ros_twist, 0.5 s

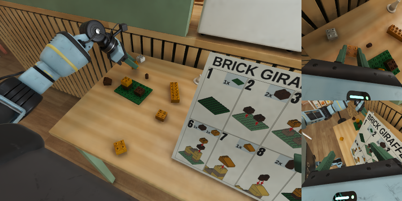R 382 -114 275, 20 79 -57, 97 -25 -1, 110. L 681 332 43, 44 -47 -77, -73 -68 -1, 31. Base. Camera 212 32 436, 59 27 -76, 42 -91 0

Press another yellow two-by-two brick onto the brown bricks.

right_twist: {linear: {x: 0.000, y: 0.000, z: 0.000}, angular: {x: 0.00, y: 0.00, z: 0.00}}
right_gripper: {position: 0.110}
left_twist: {linear: {x: -0.154, y: -0.068, z: 0.096}, angular: {x: -0.01, y: 0.00, z: 0.64}}
left_gripper: {position: 0.000}
cmd_vel: {linear: {x: 0.000, y: 0.000}, angular: {z: 0.000}}
